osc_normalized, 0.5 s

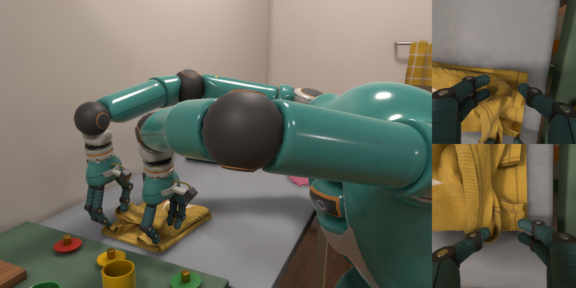R 606 -137 43, -11 -13 -99, 68 72 -17, 40, tips 0 -29 145, 12 28 147, -12 28 147. L 493 -40 41, -4 -23 -97, 68 71 -20, 41, tips 0 30 146, 12 -28 146, -12 -28 147. Base. Camera 511 697 425, -17 -95 -26, -98 18 -1

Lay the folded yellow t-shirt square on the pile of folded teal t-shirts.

[0.053, 0.047, 0.062, 0.056, -0.041, -0.001, 0.36, 0.000, 0.000, 0.000, 0.000, 0.000, 0.000, 0.000, 0.000, 0.000, 0.000, 0.000, 0.000, 0.000, 0.000, 0.000, 0.36, 0.000, 0.000, 0.000, 0.000, 0.000, 0.000, 0.000, 0.000, 0.000, 0.000, 0.000, 0.000]
